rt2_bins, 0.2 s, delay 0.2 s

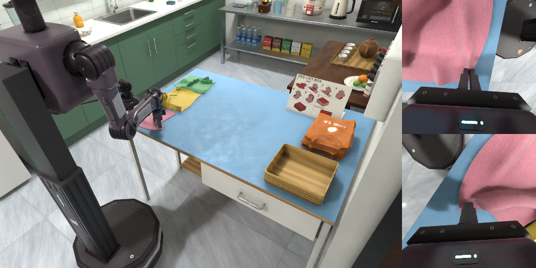R 436 -126 816, 0 0 -100, 79 62 0, 0. L 442 79 816, 0 0 -100, -98 18 0, 4. Base. Camera -499 -964 1739, 66 40 -63, 48 -88 -6

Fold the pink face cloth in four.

0 121 124 127 129 129 128 248 128 128 128 128 128 128 255 128 128 128
